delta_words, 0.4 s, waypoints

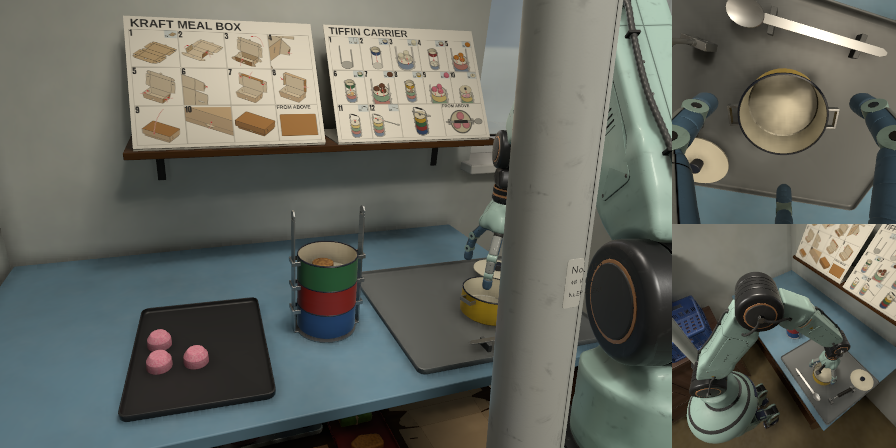R 349 431 866, 0 100 0, -100 0 -1, 135, tips 0 -76 147, 65 38 147, -65 38 147. Base. Camera 545, 1 37 93, 100 -3 0

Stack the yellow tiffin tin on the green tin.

R down 65 away 3 cw 2 open 1t500500500i500500500m500500500 B500500500
